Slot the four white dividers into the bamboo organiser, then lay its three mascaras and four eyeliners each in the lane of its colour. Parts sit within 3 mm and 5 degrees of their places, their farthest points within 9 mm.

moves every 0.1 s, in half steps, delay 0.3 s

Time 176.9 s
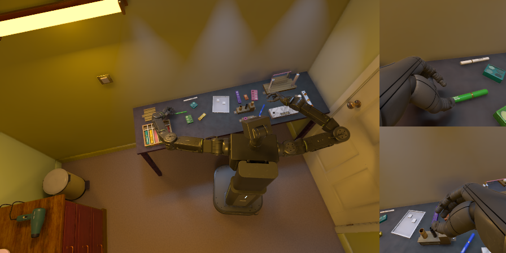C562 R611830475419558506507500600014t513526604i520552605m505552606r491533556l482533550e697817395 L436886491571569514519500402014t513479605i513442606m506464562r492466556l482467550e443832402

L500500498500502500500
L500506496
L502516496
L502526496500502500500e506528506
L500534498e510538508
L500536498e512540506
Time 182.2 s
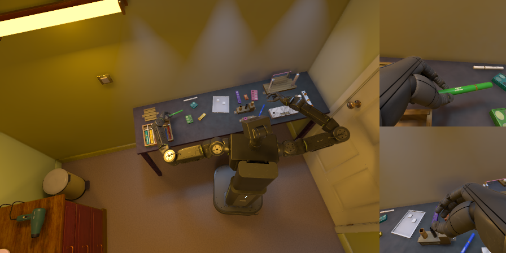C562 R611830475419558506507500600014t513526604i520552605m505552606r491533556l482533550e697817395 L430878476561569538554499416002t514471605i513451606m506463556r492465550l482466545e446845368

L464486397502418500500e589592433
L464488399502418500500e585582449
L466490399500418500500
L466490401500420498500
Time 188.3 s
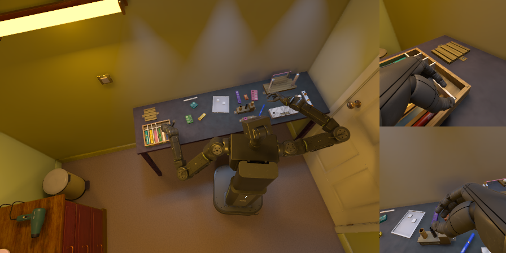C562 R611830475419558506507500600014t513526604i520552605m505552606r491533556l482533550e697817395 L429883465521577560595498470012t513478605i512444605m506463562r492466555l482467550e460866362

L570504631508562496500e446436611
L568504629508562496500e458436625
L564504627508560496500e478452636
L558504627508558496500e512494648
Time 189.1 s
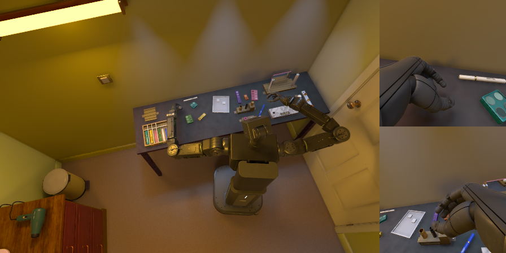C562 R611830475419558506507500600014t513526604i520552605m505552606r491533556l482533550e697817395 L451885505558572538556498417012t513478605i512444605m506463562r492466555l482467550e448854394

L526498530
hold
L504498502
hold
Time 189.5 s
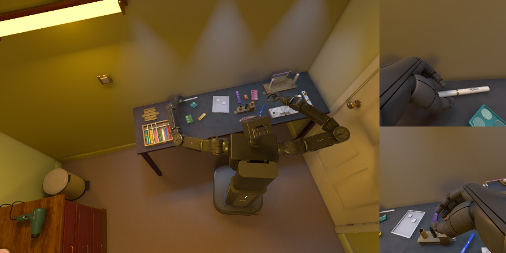C562 R611830475419558506507500600014t513526604i520552605m505552606r491533556l482533550e697817395 L459886521568569525534500406012t513478605i512444605m506463562r492466555l482467550e457859417

hold
L496502504500502502500t500501500i500499500
L492506506
L492516506
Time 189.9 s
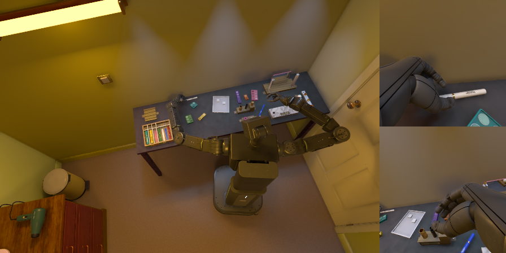C562 R611830475419558506507500600014t513526604i520552605m505552606r491533556l482533550e697817395 L460886522568569524534500406012t513478605i512444605m506463562r492466555l482467550e458859418

L494526504
L498534500
L500536500
L500528498
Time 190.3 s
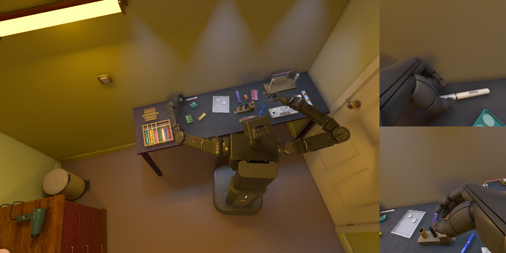C562 R611830475419558506507500600014t513526604i520552605m505552606r491533556l482533550e697817395 L459889523568570523533500405013t513479605i512443605m506463562r492466555l482467550e459859420

L500518498
hold
L502504498
hold
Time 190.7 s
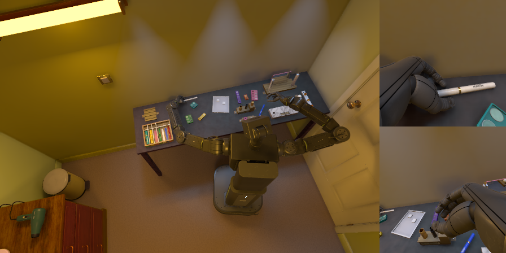C562 R611830475419558506507500600014t513526604i520552605m505552606r491533556l482533550e697817395 L458894523568570524533500405013t513479605i512443605m506463562r492466555l482467550e461861421

hold
Lt499495500i500504500
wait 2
Lt499495500i500505500
Lt499495500i500505500
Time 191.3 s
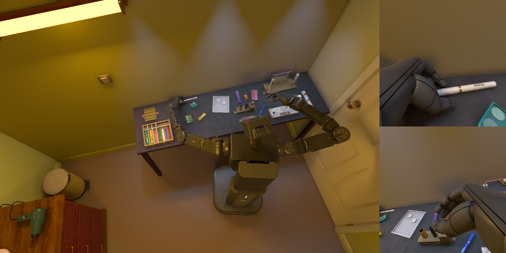C562 R611830475419558506507500600014t513526604i520552605m505552606r491533556l482533550e697817395 L458894523568570524533500406012t514478605i513443605m506463562r492466555l482467550e461861421

Lt498495500i500506500
Lt499494500i501507500
Lt499494500i501507500
Lt499498499i500505499
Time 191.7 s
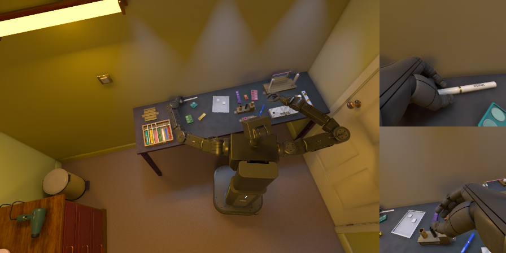C562 R611830475419558506507500600014t513526604i520552605m505552606r491533556l482533550e697817395 L458894523568570524533501406006t514473605i513446606m506463562r492466555l482467550e461861421

Lt499494497i501508497m500500499l501500499
Lt499490495i501512495m500500497r500500497l501500498
Li501511496
Lt499489497m500500497l501500498
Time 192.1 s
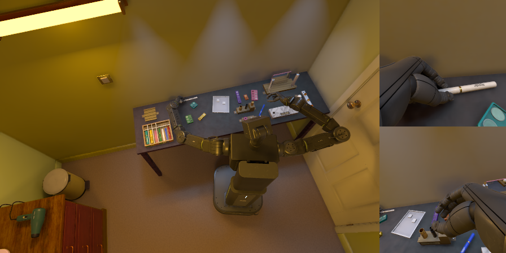C562 R611830475419558506507500600014t513526604i520552605m505552606r491533556l482533550e697817395 L458894523568570524533501406002t514470605i513449607m506463562r492466555l482467550e461861421

Lm500500497r500500498l500500498
hold
Lt500490497m500500497r500500498l500500498
hold
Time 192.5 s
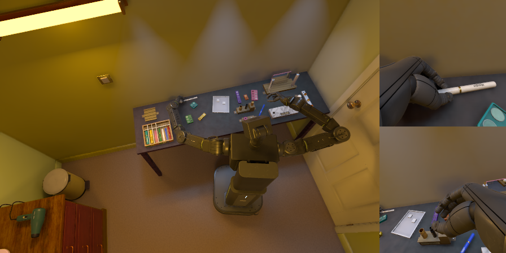C562 R611830475418558506507500600014t513526604i520552605m505552606r491533556l482533550e697817395 L459894523568570524533501406001t514470604i513450606m506463559r492466553l483467548e461861421

Lm500500498r500500498l500500498
Lm500500498r500500498
hold
Lm500500498r499499498l500499498
L500500498
L500494498
L500478498
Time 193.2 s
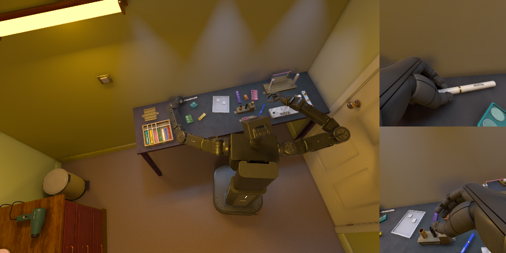C562 R611830475418558506507500600014t513526604i520552605m505552606r491533556l482533550e697817395 L459894523568570524533501406001t514470605i513450606m506463554r492466548l482466544e461861421

L500458496
L496438486500496500500t500493498i501507498r500498500l500499500
L488428470500490500500t500494498i501505498m500500501r500499501l500500501
L475426442500476500500m500500502r500499502
L463428415500464500500i501506498m500500503l501501502
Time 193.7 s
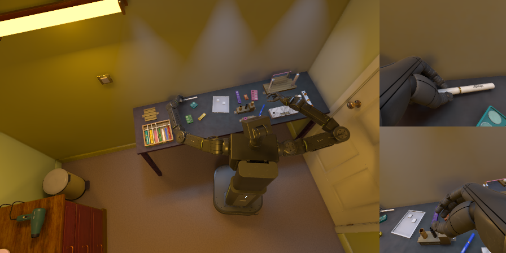C562 R611830475419558506507500600014t513526604i520552605m505552606r491533556l482533550e697817395 L458889523568570524533500406001t513470605i513450606m506463553r491465548l482466543e459859419

L460438399500456500500t501493498i501508498r500500501e428434361
L466446395502454498500t501492498i501509498e446440365
L470460393502452498500t501491497m500500499r500500499l500499499e476480372
L464476387502448498500t501490497i502510497m500500498
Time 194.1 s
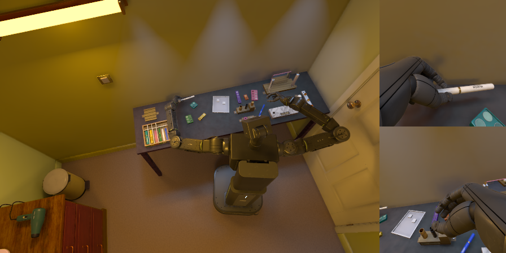C562 R611830475418558506507500600014t513526604i520552605m505552606r491533556l482533550e697817395 L452878512562570535550500413001t513470605i513449606m506463556r491464549l482466545e448852402

L454490377500442500500t501489497r500499498
L444498371500438500500m500500498l500499499
L440502367500436502500
L440506369500436502500
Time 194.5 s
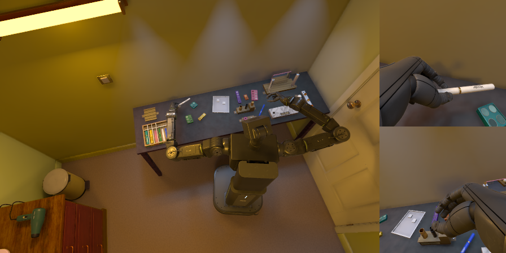C562 R611830475418558506507500600014t513526604i520552605m505552606r491533556l482533550e697817395 L448873497552569550569500428001t513470605i513450606m506463555r491464549l482466544e446850386

L442508369500436500500e569560411
L444510371500436500500e571552419
L446510371498436500500e573546429
L446510371498436500500e573542439
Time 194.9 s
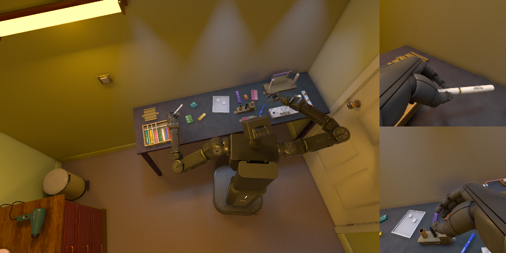C562 R611830475419558506507500600014t513526604i520552605m505552606r491533556l482533550e697817395 L438873477532569565590501455000t513469605i514450606m506463554r492464548l482465543e455863368

L448510373498436500500e573538445
L448510373500436500500e569534453
L450512379500440500500e565528461
L454512389500446498500e557522469
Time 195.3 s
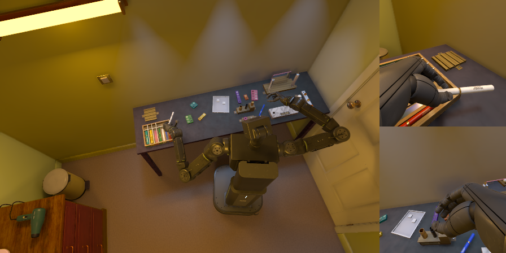C562 R611830475419558506507500600014t513526604i520552605m505552606r491533556l482533550e697817395 L428875454504569572600501493000t513469605i514450606m506463554r492464548l482465543e469872353

L463518411498460498500
L475526440498472498500
L485530464498484500500t502490497m500499499r500500499l500500499
L492526482t502493498i500507498
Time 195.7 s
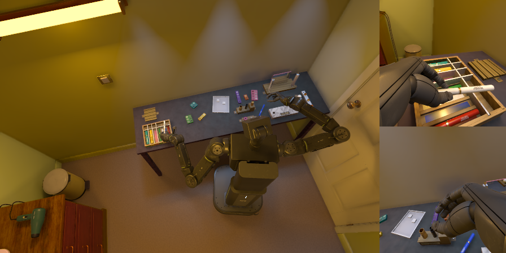C562 R611830475419558506507500600014t513526604i520552605m505552606r491533556l482533550e697817395 L421876438485569571598500521000t513469605i514450606m506463554r492464548l482465543e477875348

L496518492t502495498i500506498m500500501r500501501l501501501
Lm500501503r500501502l501501502
Lr500501503l501501503
Lt500494498i501505498m499501503
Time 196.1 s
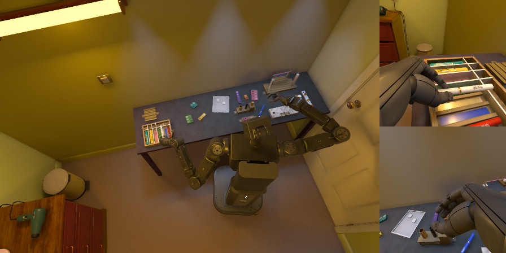C562 R611830475419558506507500600014t513526604i520552605m505552606r491533556l482533550e697817395 L418880432478570568596500530001t514469605i513450606m506462553r492464547l482465543e483878346

hold
hold
L500502500
L500504500500502498500
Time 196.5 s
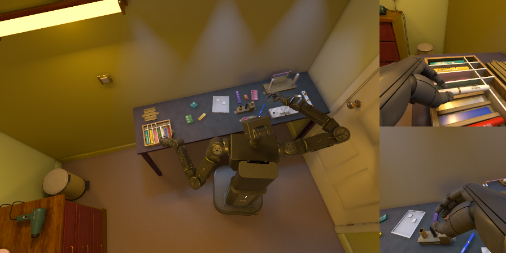C562 R611830475419558506507500600014t513526604i520552605m505552606r491533556l482533550e697817395 L418881432478570568595500530000t515470605i513450606m505463556r492465550l482466545e483878346

L500510502498504498500
L498516502498506498500
L498522502496506498500
L498526502496504496500
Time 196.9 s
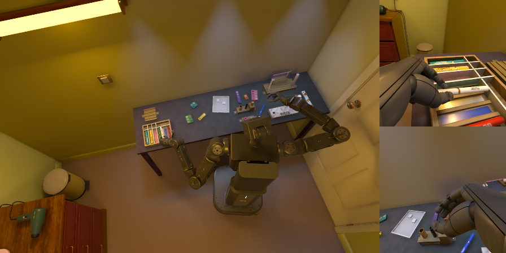C562 R611830475419558506507500600014t513526604i520552605m505552606r491533556l482533550e697817395 L418881432479570568596500529000t515469604i513450605m505464557r492465550l482466546e483878346

L500526502494502496500
L500524502
L500518502496500498500
hold
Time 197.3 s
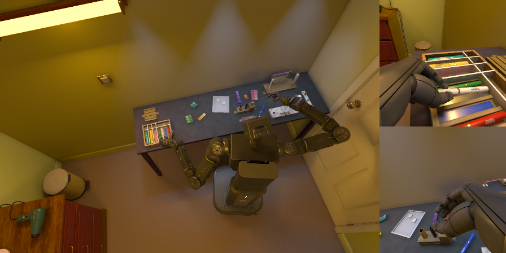C562 R611830475419558506507500600014t513526604i520552605m505552606r491533556l482533550e697817395 L418885433482572567596499526000t515469604i513450605m505464557r492465550l482466546e483878346

L500504500
hold
hold
L500500498
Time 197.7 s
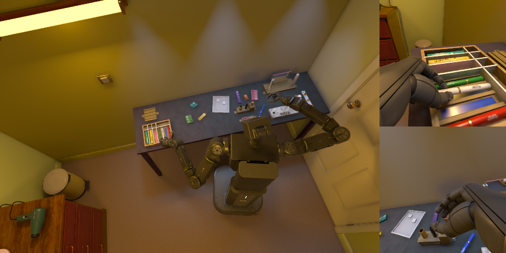C562 R611830475419558506507500600014t513526604i520552605m505552606r491533556l482533550e697817395 L418888433483573566596498526000t515469604i513450605m505464557r492465550l482466546e483878347

Le496496496
hold
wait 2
Lt499497499i500503499
Lt500501500i500501500
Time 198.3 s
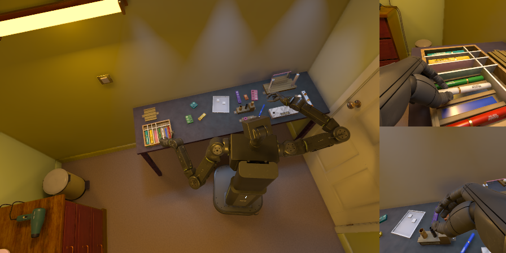C562 R611830475419558506507500600014t513526604i520552605m505552606r491533556l482533550e697817395 L418888433483573566596498526000t515469604i513450605m505464557r492465550l482466546e482878346

Li500499500
Lt500502500i500498500
Lt500502500i500497500
Lt500504500i500496500
Lt499506500i499496500m500500502r500500502l500501502
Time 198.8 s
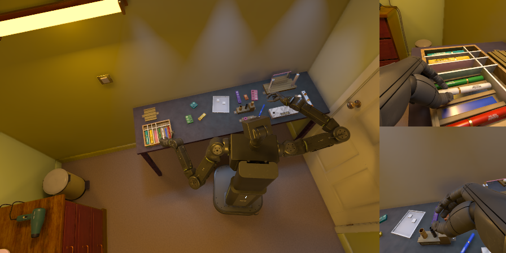C562 R611830475419558506507500600014t513526604i520552605m505552606r491533556l482533550e697817395 L418888433483573566596498526002t514471605i513449606m505464557r492465550l482466546e482878346

Lm500499503l500501503
Lt499503500m500499503l500501503
Lm500500502r500500502
L500496498m500500502l500500502
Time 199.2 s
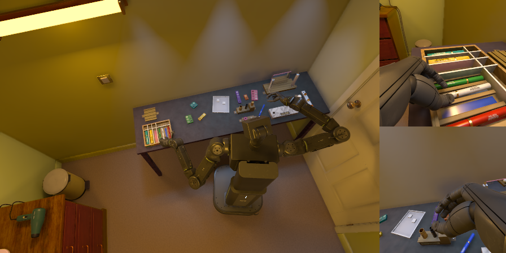C562 R611830475419558506507500600014t513526604i520552605m505552606r491533556l482533550e697817395 L418888433483573566596498526007t514474605i513446605m505464557r492465551l482466546e482878346

L500492498r500500502
L500476498m500500502
L500456500r500501501
L500432500
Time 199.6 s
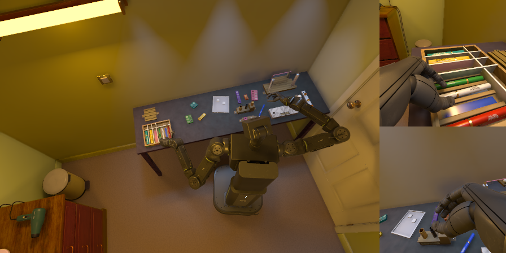C562 R611830475419558506507500600014t513526604i520552605m505552606r491533556l482533550e697817395 L418888433483573566596498526011t513477605i512444605m505463561r492465553l482467549e482878346

L500416500e456468503
L500408498r500501501e442448493
L500410498e438438487
L500428500e446438487
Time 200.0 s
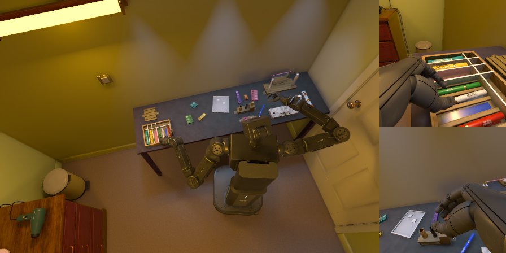C562 R611830475419558506507500600014t513526604i520552605m505552606r491533556l482533550e697817395 L418878433483573566596498527011t513477605i512444605m505463562r492466555l482467550e478875347

L500450500e462450487
L500472500e476466492
Le488482494
hold
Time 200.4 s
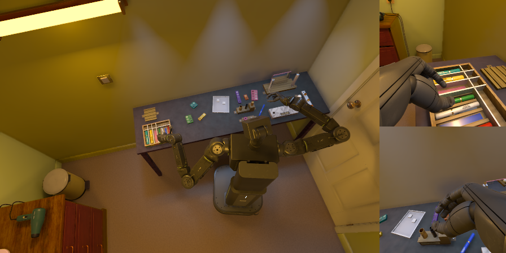C562 R611830475419558506507500600014t513526604i520552605m505552606r491533556l482533550e697817395 L418867433483573566596498526011t513477605i512444605m505463562r492467556l482467550e471868345

hold
hold
hold
B501499494
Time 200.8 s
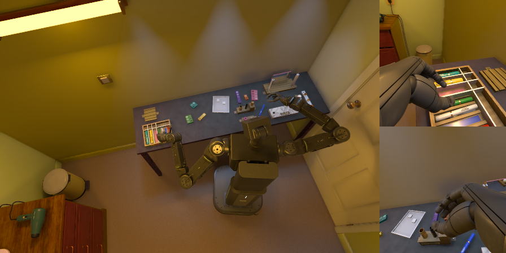C562 R611830475419558506507500600014t513526604i520552605m505552606r491533556l482533550e697817395 L418864433483573566596498526011t513477605i512444605m505463562r492467556l482467550e468863344

B502498484
B503496472
B504494461
B505492451
B506491442
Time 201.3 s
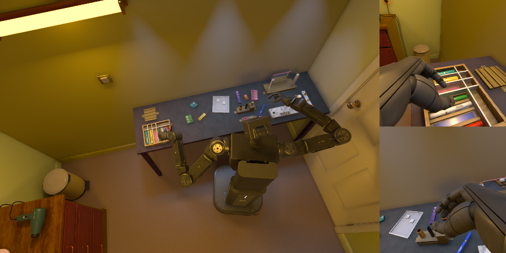C562 R615830474419558508510500599014t513526604i520552605m505552606r491533556l482533550e698817393 L420865438485573566597498523011t513477605i512444605m505463562r492467556l482467550e468863346

B507490435
B507490429
B508489425
L500498498 B508488422
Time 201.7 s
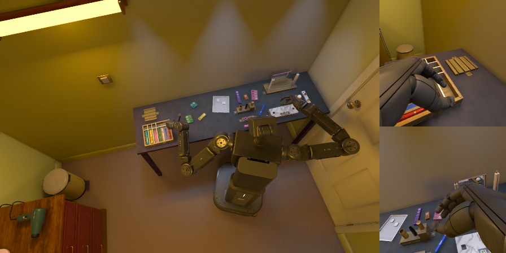C562 R635830467421558521525500597014t513526604i520552605m505552606r491533556l482533550e704817376 L437865462496573568600498508011t513477605i512444605m505463562r492467556l482467550e469863363

B508488421
B508488422
B508489425
B507489430
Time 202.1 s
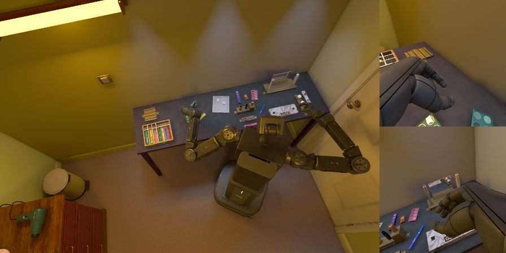C562 R665830450429558540549500587014t513526604i520552605m505552606r491533556l482533550e709817341 L473864496513573567598498482011t513477605i512444605m505463562r492467556l482467550e479863394

B506490436
B506492444
B505493452
B504495463
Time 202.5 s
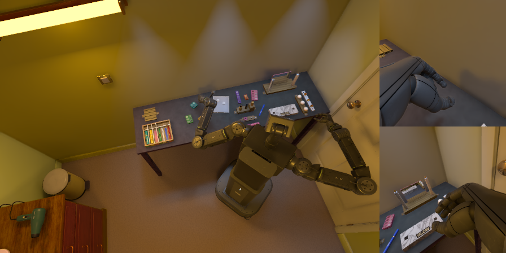C562 R686830430439558554567500575014t513526604i520552605m505552606r491533556l482533550e705817315 L508864516527573562592498462011t513477605i512444605m505463562r492467556l482467550e492863414

B503496474
B501498486
hold
hold
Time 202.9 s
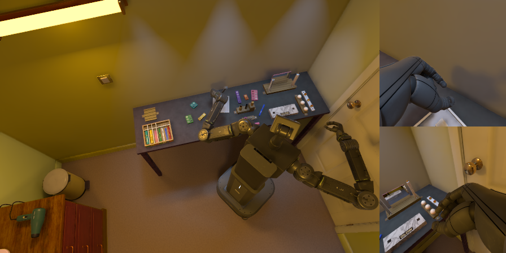C562 R695830418445558561574500567014t513526604i520552605m505552606r491533556l482533550e702817303 L527864523533573559588499452011t513477605i512444605m505463562r492467556l482467550e500863423

hold
hold
hold
hold
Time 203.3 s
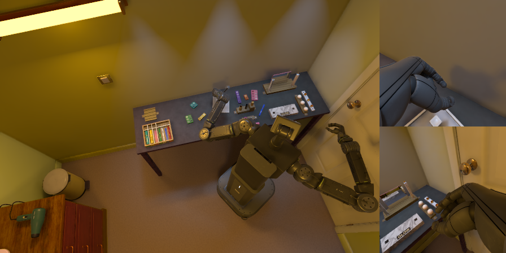C562 R695830417446558562575500566014t513526604i520552605m505552606r491533556l482533550e701817300 L529864524535573559587498451011t513477605i512444605m505463562r492467556l482467550e502863425

hold
L504494500500504500500t499502500i500498500
L510488502500510500500
L528486504498524500500
L544488509498540502500t500501500
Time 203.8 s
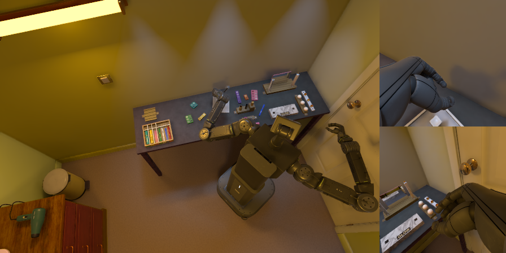C562 R695830417446558562575500566014t513526604i520552605m505552606r491533556l482533550e701817300 L529864524535573559587498451011t513477605i512444605m505463562r492467556l482467550e502863425

L560498513498558502500
L568506515498570504500
L574512513498578504500e498490520
L576514513498580504500e508506530
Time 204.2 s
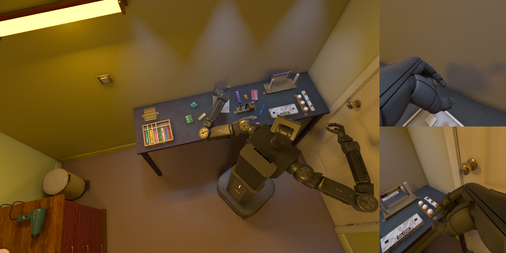C562 R695830417446558562575500566014t513526604i520552605m505552606r491533556l482533550e701817300 L535863525542574552579498438014t512479605i513442606m505463562r492467556l482467550e501862426

L578514511500580504500e515512540
L578514511500580504500e511502550
L580514507500582504500
L580516505500582504500
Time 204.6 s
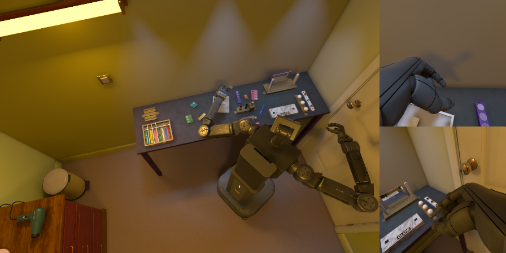C562 R695830417446558562575500566014t513526604i520552605m505552606r491533556l482533550e701817300 L549865527559577525541498409014t512479605i513442606m505463562r492467556l482467550e501861431

L580516501502582504500
L580516497502580504500
L580514493502580504500
L580514489502580504500
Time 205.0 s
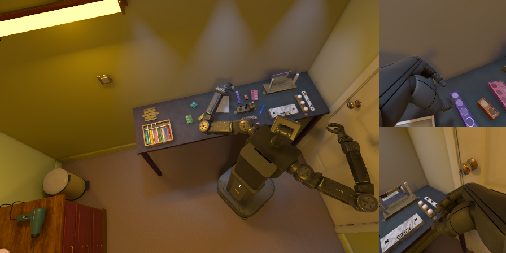C562 R695830417446558562575500566014t513526604i520552605m505552606r491533556l482533550e701817300 L562868527562578497496499400014t513479605i513442606m505463562r492467556l482467550e502858441

L580514485504580504500e525460584
L580514481504580502500e529452586
L580514477504580502500
L582514473504580502500
